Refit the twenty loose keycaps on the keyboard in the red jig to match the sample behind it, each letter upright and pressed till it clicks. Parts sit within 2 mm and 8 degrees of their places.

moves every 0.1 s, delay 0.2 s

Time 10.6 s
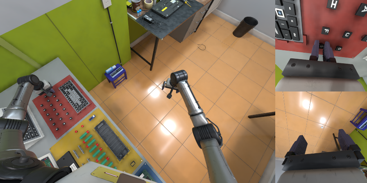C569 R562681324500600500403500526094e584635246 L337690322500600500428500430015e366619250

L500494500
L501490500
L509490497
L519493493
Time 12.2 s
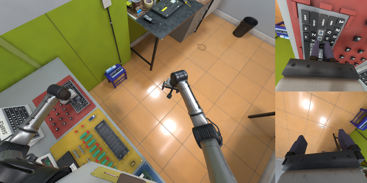C569 R562681324500600500403500526094e584635246 L391687303500600500428500430015e368628226

hold
hold
hold
L499502501
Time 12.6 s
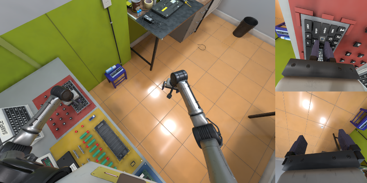C569 R562681324500600500403500526094e584635246 L392688303500600500428500430015e369629226

L499503501
L500504500
L501503500500500500510
L500501500500500500506
L500500500
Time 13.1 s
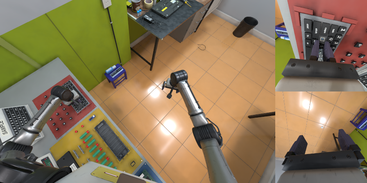C569 R562681324500600500403500526094e584635245 L392690303500600500428500430015e369629226

hold
hold
L500497500
L500495500500500500479
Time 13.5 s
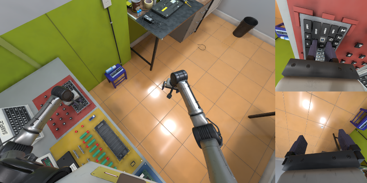C569 R562681324500600500403500526094e584635246 L392690303500600500428500430021e369629226

hold
hold
hold
hold
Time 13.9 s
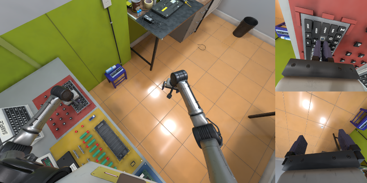C569 R562681324500600500403500526094e584635246 L392688303500600500428500430000e369629226

L499503500
L500506500
L500510500
L501512500
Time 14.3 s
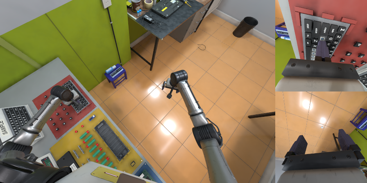C569 R562681324500600500403500526094e584635246 L392689303500600500428500430000e369629226

L501512499
hold
hold
L501503499
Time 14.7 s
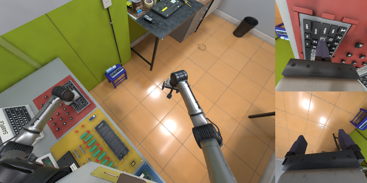C569 R562681324500600500403500526094e584635246 L392690303500600500428500430000e370629226

L499494500500500500526
L490490502
L477488506
L461491509
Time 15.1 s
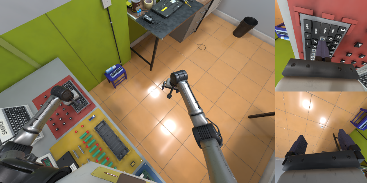C568 R560681326500600500403500525094e582636248 L388688303500600500429500430002e366628226

L450495512
L442498513
L439499515
L440500515
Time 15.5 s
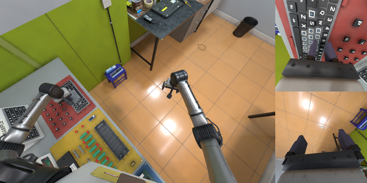C569 R562681324500600500403500526094e584635245 L368686308501600500428500430026e364622228

L445501513
L457502510
L470503507
L484504504
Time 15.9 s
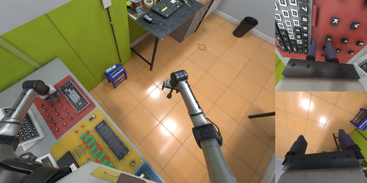C569 R562681324500600500403500526094e584635245 L347686313501600500428500430026e362618235

L494504502
L500503500500500501500
hold
hold
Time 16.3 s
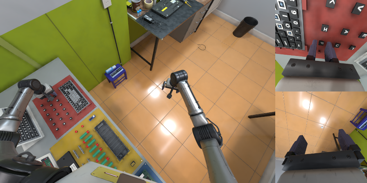C569 R562681324500600500403500526094e584635245 L345687314500600500428500430026e362618238

hold
L500504500
L500507500
L500507500
L500505500500500500484
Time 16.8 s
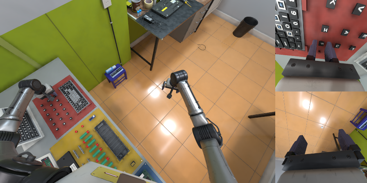C569 R562681324500600500403500526094e584635246 L345689314500600500428500430026e363619238

hold
hold
hold
hold
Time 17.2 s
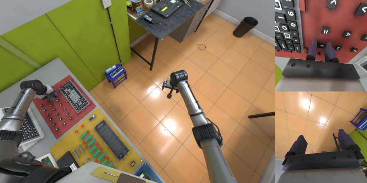C569 R562681324500600500403500526094e584635246 L345690314500600500428500430023e363620238

hold
L500499500
L500495500500500500494
L502490499
L513489498
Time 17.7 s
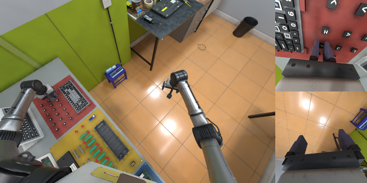C569 R562681324500600500403500526094e584635246 L345689314500600500428500430015e363619238

L528491497
L546495495
L558498494e503507488
L564501493
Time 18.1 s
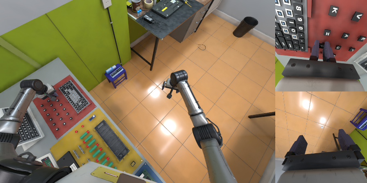C569 R562681324500600500403500526094e584635245 L353686313500600500428500430015e362619234

L562502494
L552505495
L539507496
L521507498
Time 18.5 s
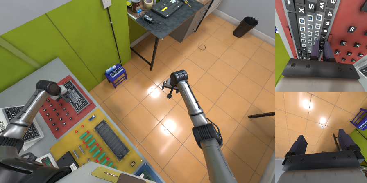C569 R562681324500600500403500526094e584635246 L378686310500600500428500430015e366624231

L506505500
L500502500
hold
L500500500
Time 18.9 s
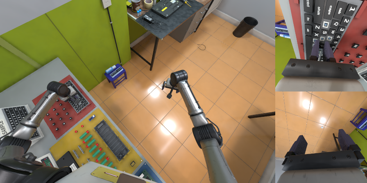C569 R562681324500600500403500526094e584635246 L385688310500600500428500430015e368627231

hold
hold
L500502500
L500504500
L500504500501500500500
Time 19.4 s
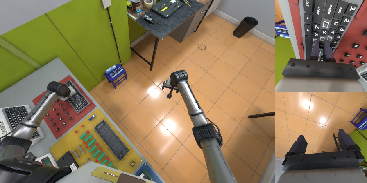C569 R562681324500600500403500526094e584635246 L385688310500600500428500430015e368627231

L500503500501500500510
L500501500500500500506
hold
hold
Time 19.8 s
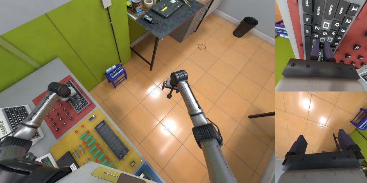C569 R562681324500600500403500526094e584635245 L385690310500600500428500430015e368628231

hold
hold
hold
L500498500
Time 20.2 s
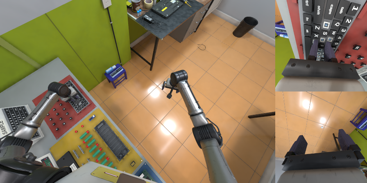C569 R562681324500600500403500526094e584635245 L386690310500600500428500430021e368628231

L500495500500500500479
hold
hold
hold
hold
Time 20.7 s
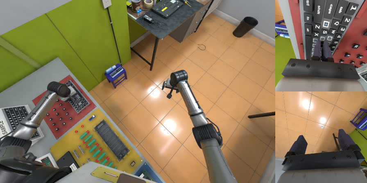C569 R562681324500600500403500526094e584635246 L385688310500600500428500430000e368627231

L500503500
L500507500
L500510500
L500512500
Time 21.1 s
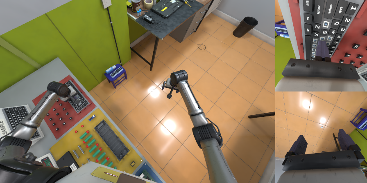C569 R562681324500600500403500526094e584635246 L385690310500600500428500430000e368627231

L500512499
hold
L500512499
hold
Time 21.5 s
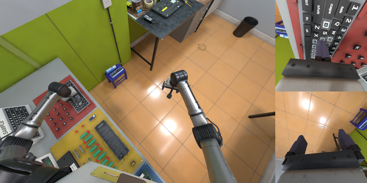C569 R562681324500600500403500526094e584635246 L386690310500600500428500430000e369628231

L500511499
L500503499
L499495499500502501526
L493490499500513500500
L484488499501527500500
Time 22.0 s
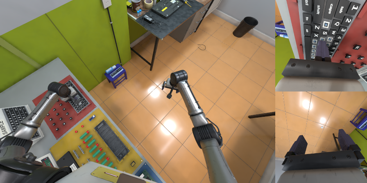C568 R560681326500600500403500525094e582636248 L383690309500600500428500430000e366628231

L473491497501539500500
L466495495500546500500
L460498495500549500500
L458499495500551500500
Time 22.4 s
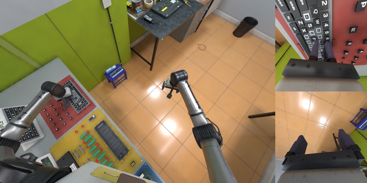C568 R559681326500600500403500525094e582635248 L373686308500600500404500474026e358616231

L458500495500551500500
L462501495500549500500
L470503496500543500500
L479504497500536500500
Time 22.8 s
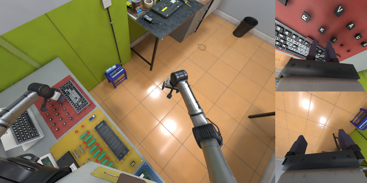C569 R562681324500600500403500526094e584635246 L357686306501600500414500552026e353604233

L489504499500521501500
L496504500
L500502500500501500500
hold
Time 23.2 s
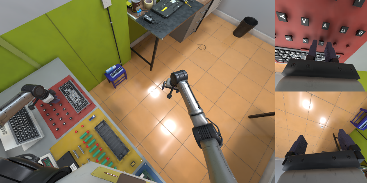C569 R562681324500600500403500526094e584635245 L353687306500600500430500572026e352601234

hold
hold
L501504500
L501508500
L501508500
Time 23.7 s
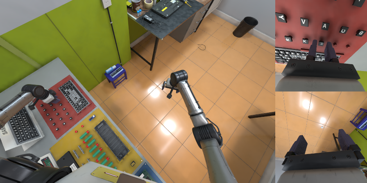C569 R562681324500600500403500526094e584635245 L353688306500600500430500572026e352602234

L500505500500500501484
hold
hold
hold
